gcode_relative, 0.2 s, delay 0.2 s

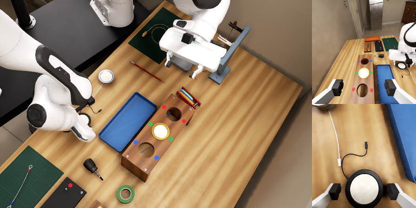R 405 -122 26, 1 50 -87, 100 -2 0, 80. L 583 155 330, 31 -89 -33, -95 -27 -16, 72. Camera 865 -366 1221, -24 38 -89, 68 72 12

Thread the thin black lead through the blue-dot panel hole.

T1 G91 G1 X-0.1 Y-0.1 Z0.0 A0.0 B0.0 C0.0 S53.8
T2 G91 G1 X0.0 Y-0.1 Z0.0
